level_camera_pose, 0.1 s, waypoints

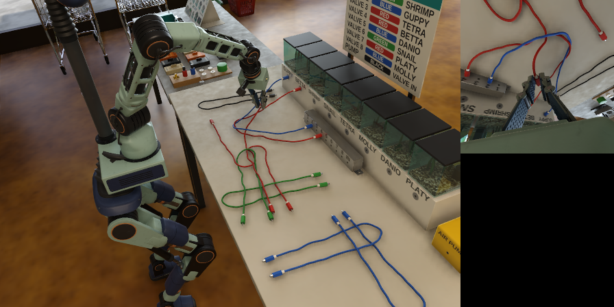R 35 797 1271, 13 93 34, -93 -1 37, 13. Base. Camera 929, -7 63 77, 99 10 0
R509699568513593534407499537013 B500500500

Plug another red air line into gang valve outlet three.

R523702559526593528427500568000
